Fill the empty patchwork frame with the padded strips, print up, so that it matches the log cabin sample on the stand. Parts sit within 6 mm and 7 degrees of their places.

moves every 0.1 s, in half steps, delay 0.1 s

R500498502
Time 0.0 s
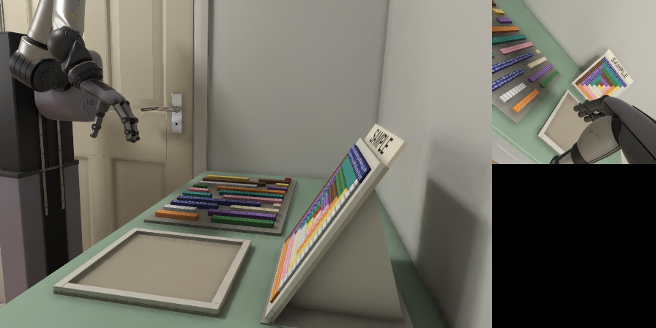C511 R438522448500600500595500469081t513490603i518589604m503590605r489590602e396427503

B500498503
B500494511
B501489523
B502483534
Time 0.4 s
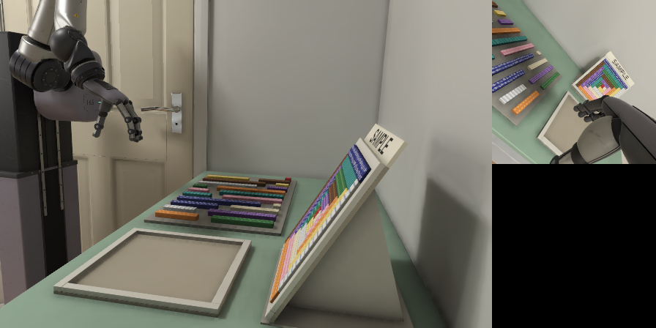C511 R440522449500600500596500471081t513490603i518589604m503590605r489590602e396427502

B502478544
B503473553
B504470561
B504466567
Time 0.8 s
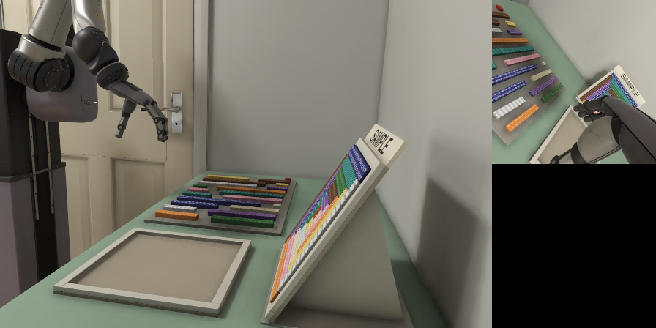C511 R453522451500600500599500485081t513490603i518589604m503590605r489590602e402427498

B504464572
B505463576
B506462577
B505462577
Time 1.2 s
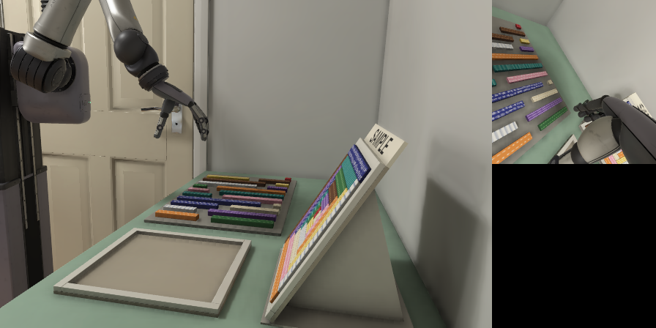C511 R473522459500600500600500508081t513490603i518589604m503590605r489590602e412427494

B505463575
B504465571
B504467565
B503471558
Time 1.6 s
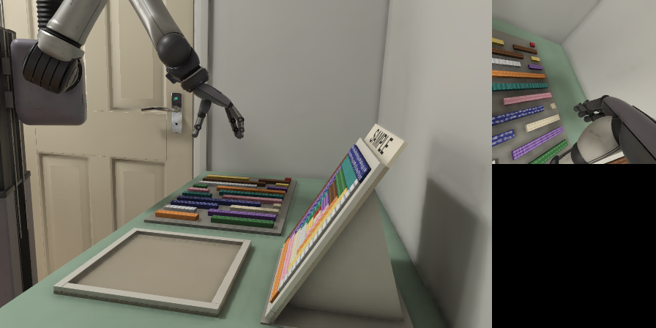C511 R491522471500600500596500530081t513490603i518589604m503590605r489590602e424427491

B503475550
B502479541
B502485531
B501491520
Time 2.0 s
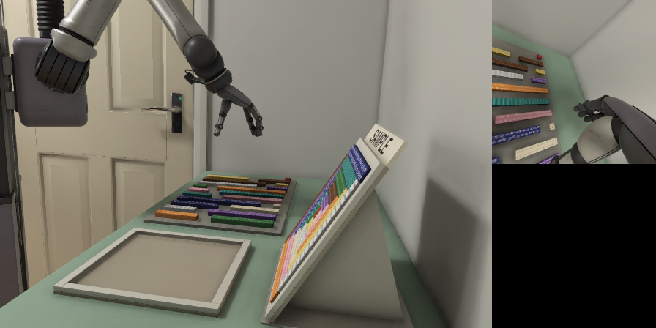C511 R501522481500600500590500543081t513490603i518589604m503590605r489590602e432427491

B500496509
hold
hold
hold
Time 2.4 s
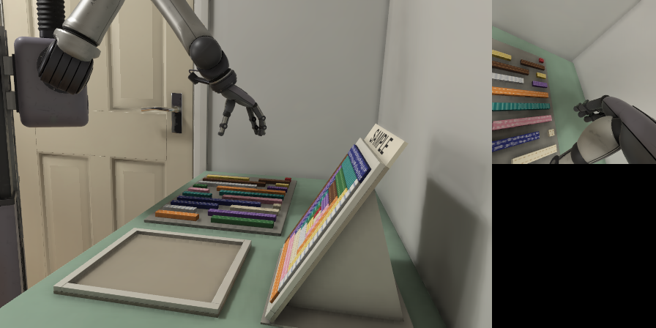C511 R502522483500600500589500545081t513490603i518589604m503590605r489590602e434427492

hold
hold
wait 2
R498502502
R498516500e500516500
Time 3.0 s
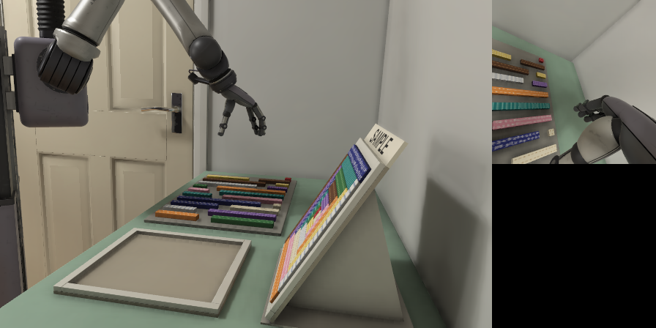C511 R502522483500600500589500545081t513490603i518589604m503590605r489590602e434427491

R498534500e500534500
R498548502e500550500
R498554502e500556500
R498548502e498554500
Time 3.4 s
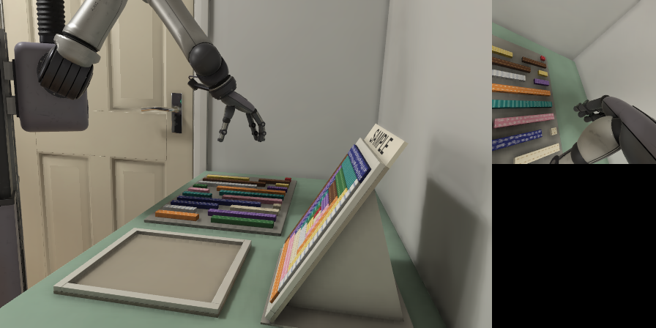C511 R502527482500600500589500545081t513490603i518589604m503590605r489590602e434431491

R498534502e498538500
hold
hold
hold
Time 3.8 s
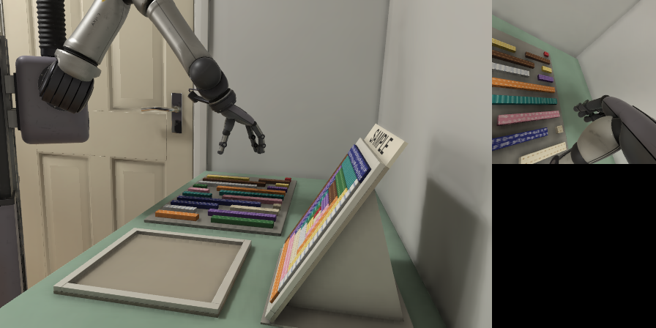C511 R502533483500600500589500545081t513490603i518589604m503590605r489590602e434438491

hold
Rm500499500
Ri498500500m500484499r500491501
Ri496500500m500463488r500464495
Ri496500500m501453468r502446473
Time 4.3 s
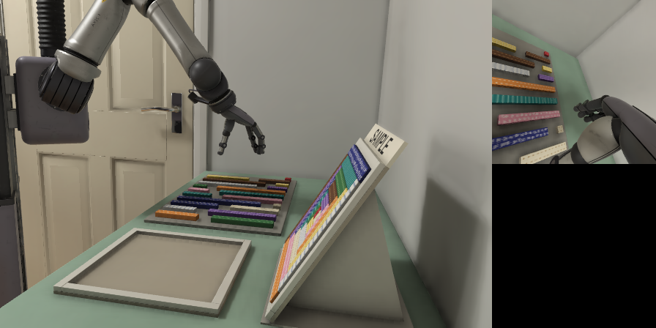C511 R502533483500600500589500545081t513490603i517589604m503585605r489588602e434438491

Ri497500500m502465463r502457456
Rr502480461
Rr501497479
Rm500498494
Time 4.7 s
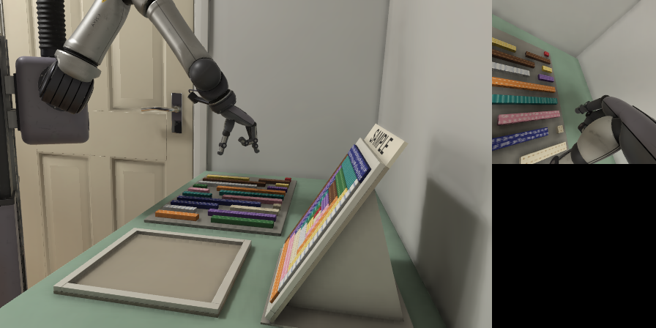C511 R502533483500600500589500545061t513490603i513589604m505538569r491533563e434438491

Rm500500496r500500497
R494506503500496500500m500500497
R489518508500490500500t500501500
R480538515502482500500t500509501i500492501
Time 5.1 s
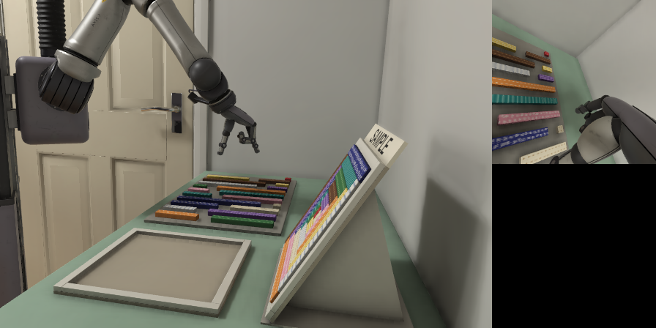C511 R502533483500600500589500545061t513489603i513589604m505536563r492533556e434438491

R469560521502472498500t500512501i500489501
R461576524500464498500t500515501i500487501
R457584524500456498500t500513500i500487500
R461578522498452498500t500513500i500487500
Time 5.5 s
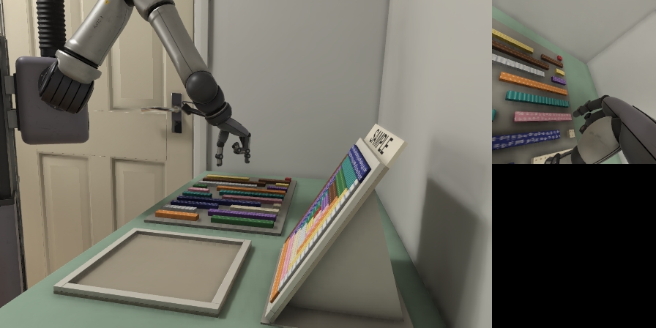C511 R498542485501600501582499557043t513501605i513578605m505536563r492533556e439440486

R468564519498450498500t500512500i500488500
R476548514498450498500t500505500i500496500m500500499
R481534511498448500500t501513498i501488498m500500498r500501498
R485526508500448502500t500502500i500497500m500501500r500501500
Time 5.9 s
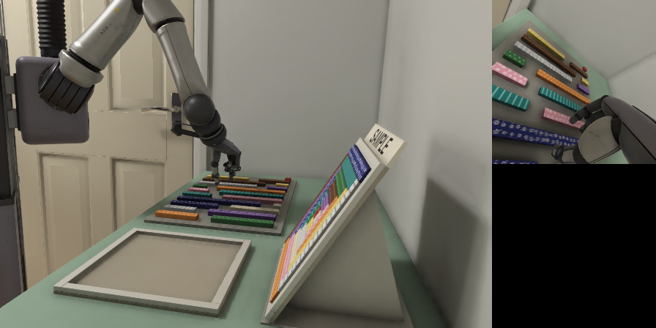C511 R493554488501600500563500578023t513515605i513564605m505536563r492533556e446446483

R485520508500448502500t500503500i500495500m500500501
R487516506500452502500t500511497i501488497m500500499r500500499
R489514506500456502500t499498500i499502500m500500501r500499500
R491510505500464502500
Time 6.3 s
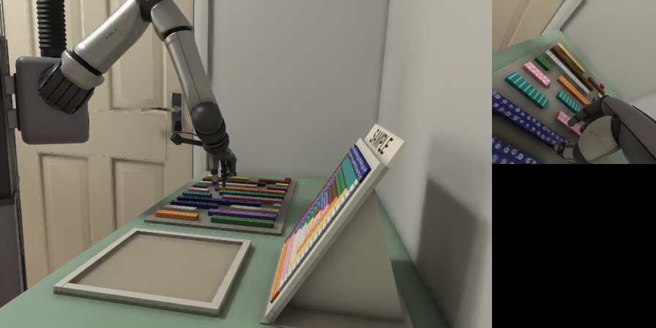C511 R491557490501600500538500592012t513522604i514556604m505537562r491534555e451450483

R494508503500474500500m500500501r500500501
R496504503500484500500t500497501
hold
R498500502500496500500
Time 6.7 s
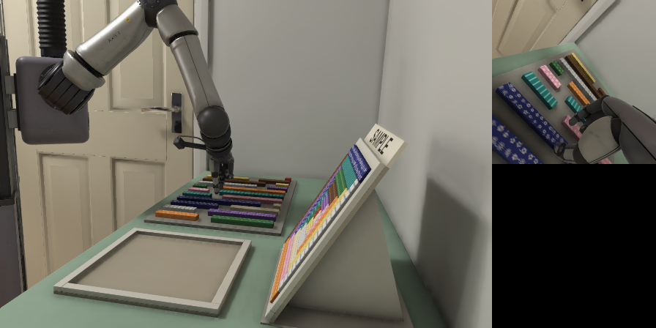C511 R490559490500600500522500598018t512518604i513561605m505537563r491534555e453453483

hold
R498498500
R498498500
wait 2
R498498502
R496496503
hold
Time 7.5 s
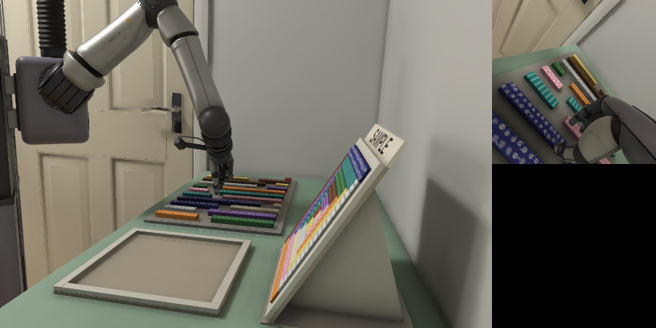C511 R490559490500600500520500598018t512518605i513561605m505537563r491534555e453453483

hold
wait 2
R498502502
R498506500
R498512500
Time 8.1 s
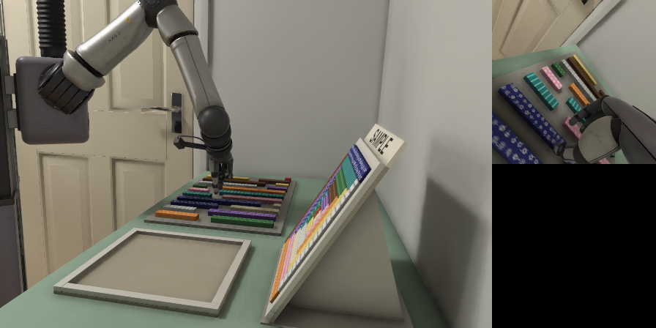C511 R490559490500600500520500598018t512518605i513561605m505537563r491534555e453453483

R500514498
R500514498
R500512500
R498512500
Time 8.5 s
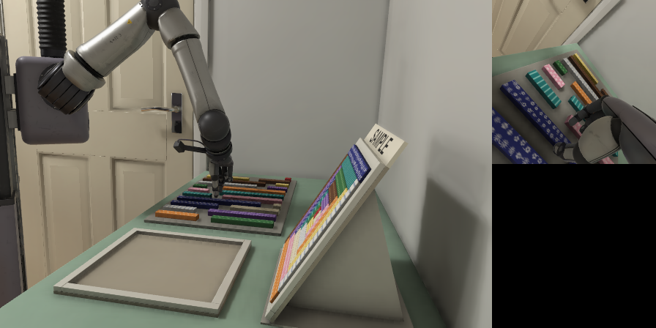C511 R490561490500600500520500598018t512518605i513561605m505537563r491534555e455454483

R498514500
R498514500
R498514500
R498514500
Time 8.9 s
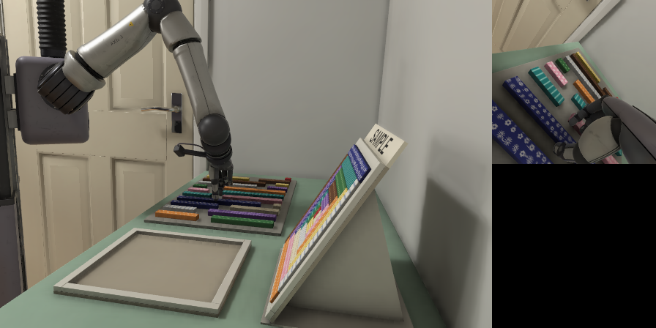C511 R490563490500600500520500598018t512518605i513561605m505537563r491534555e456456482

R498514500
R498514500
R498514502
R498512502e507510489
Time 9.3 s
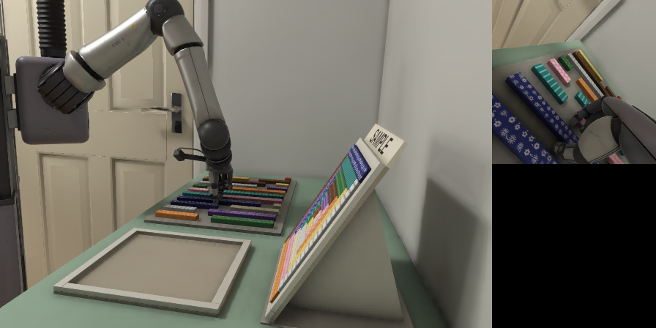C511 R490566490500600500520500598018t512518605i513561605m505537563r491534555e457457482

R498514500
R498498500
Rt501500500
hold
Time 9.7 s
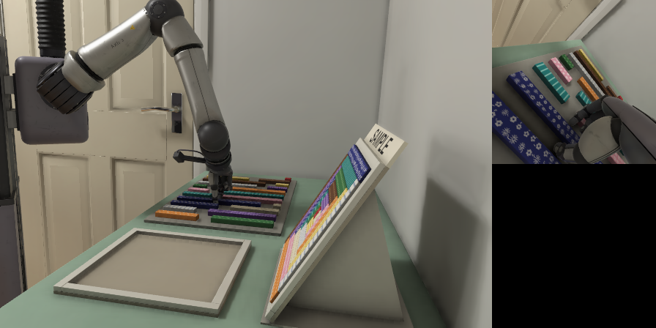C511 R489567490500600500520500598019t512518605i512561605m505537563r491534555e458458481

hold
hold
hold
Rt500505500i500496500
R500500502500498500500
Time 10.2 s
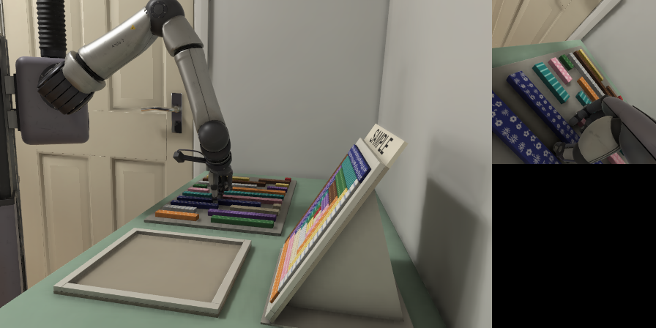C511 R489567490500600500520500598019t513518605i512561605m505537563r491534555e457458481

Rt500505500i500496500
Rt500505500i500496500
Rt500505500i500496500
R498498500t500505500i500496500
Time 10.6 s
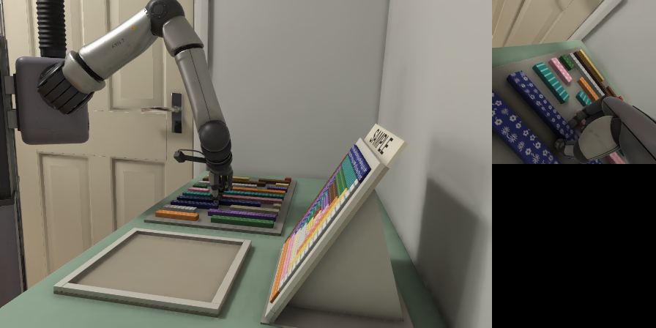C511 R490567490500600500519500598012t513522605i513557605m505536563r491534555e458458481

R498484500t499506500i500496500
R499468494500504500500t500502499i500499500
R500458474500514498500t501505498i501495498m500500499
R499460448500526498500t501509497i501491497m500500497r500500497
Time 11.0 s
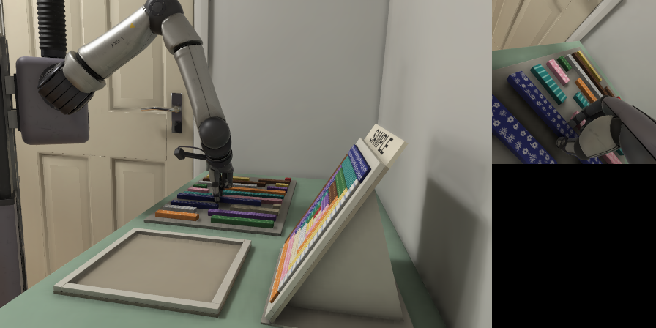C511 R490564489500600500520500598008t512525605i513555606m505536563r491534555e456457481

R500470425500538498500
R502482411498546498500i501492498m500500497
R502492403498550500500m500500497r500500498
R502496401498552500500r500500498
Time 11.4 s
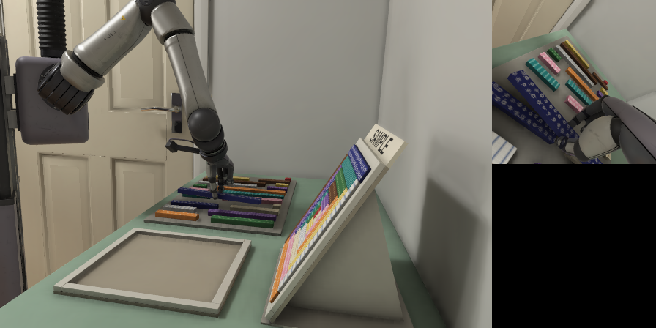C511 R490560477501600499540500591007t513526604i513554605m505537559r492534553e453452477

R502498401498552498500
R502498401498552498500m500500497r500500498
R500500399496552499500
R502500399496550499500r500501498
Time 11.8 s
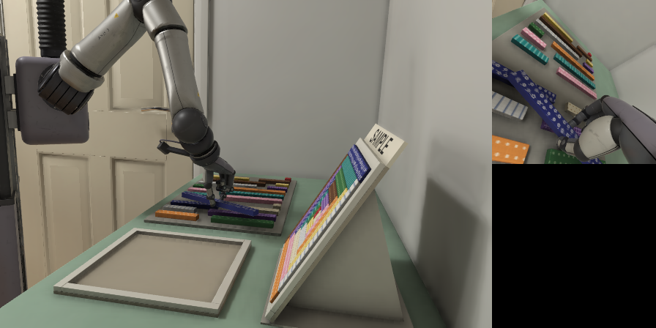C511 R491559460501600498565501576007t513526604i513554605m505537556r492534550e452452470

R502498399496550499500m500500498r500501498
R502498401498550498500
R502498401498552498500e497508462
R502500401498552498500m500501499r500501499e497510462
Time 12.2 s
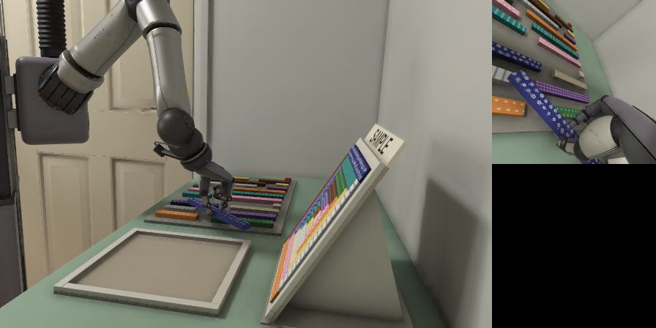C511 R491560446501600497582501557007t513526604i513554605m505537554r491535548e452453465

R502500399496552499500e497512464
R502498399496552499500
R502498399496552499500
R504498400498552498500
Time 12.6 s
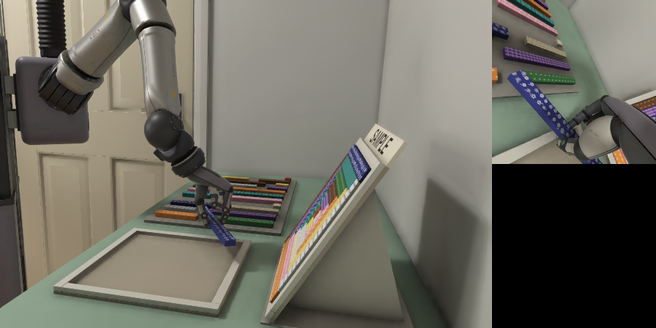C511 R492560429500600495595501531007t513526604i513554605m505538553r491536547e451455459

R502500401498550498500
R502500401496550499500
R503500409496548499500
R503502419496542499500
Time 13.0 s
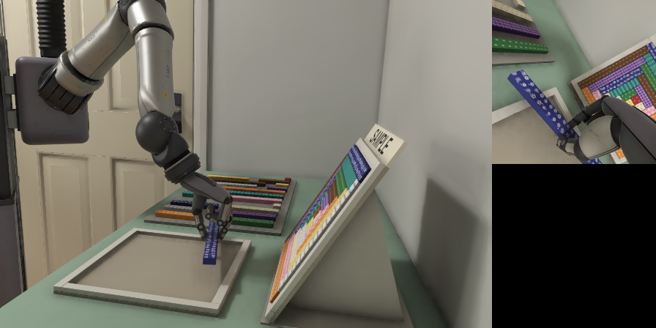C511 R492560410499600494600501499007t513526604i513554605m505538553r491536547e452458454

R501506437498532498500
R500508456498524498500
R500506474
hold
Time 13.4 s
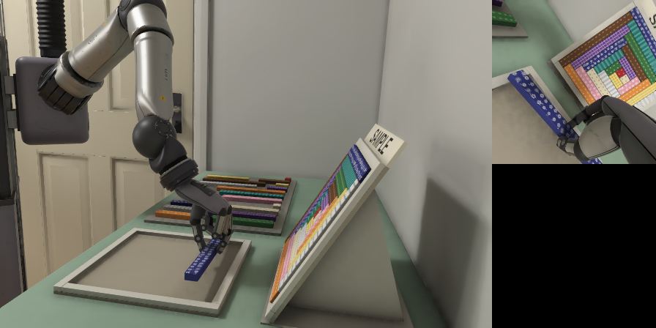C511 R493561400499600493598500480007t513526604i513554605m505538553r491536547e453462451

hold
hold
hold
R500510500
R500522500
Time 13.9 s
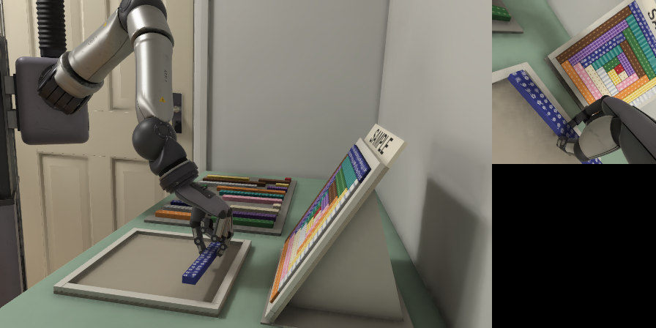C511 R493561399499600493598500479007t513526604i513554605m505538553r491536547e453462451

R501524504500498500500
R501520508
R499514508504498499500
R499512506506500499500
